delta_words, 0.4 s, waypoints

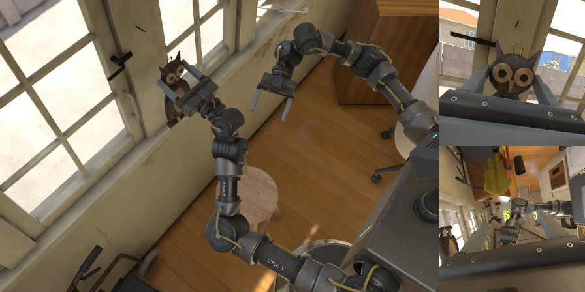R 159 1030 736, -34 37 -86, 93 0 -36, 93. L -129 829 723, -73 -24 64, 66 -1 75, 83. Camera 2117, 0 86 51, 100 0 0

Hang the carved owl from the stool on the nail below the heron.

R right 0 tipaway 0 L left 33 up 35 away 22 ccw 8 close 10
